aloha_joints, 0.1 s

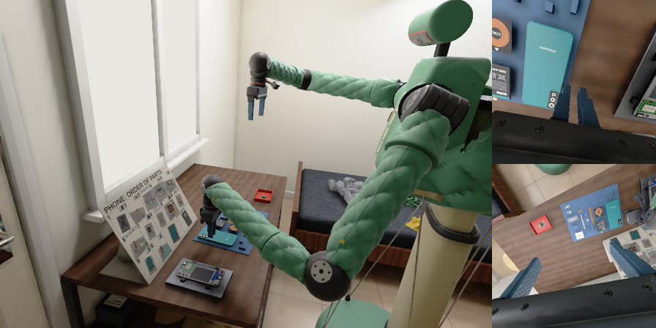R joints 93 22 -82 106 -85 98 -95, 681 81 504, 0 0 -100, 0 100 0, 110. L joints 22 40 -28 99 45 -99 35, 718 376 70, 0 0 -100, -13 99 0, 13. Torso joints 826. Camera 262 1160 720, 36 -86 -36, -91 -41 6
[0.377, 0.706, -0.490, 1.734, 0.790, -1.720, 0.612, 0.12, 1.617, 0.382, -1.426, 1.850, -1.491, 1.713, -1.666, 1.00, 0.826]

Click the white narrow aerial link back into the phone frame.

[0.397, 0.652, -0.527, 1.749, 0.757, -1.748, 0.654, 0.12, 1.617, 0.382, -1.427, 1.850, -1.492, 1.713, -1.666, 1.00, 0.826]
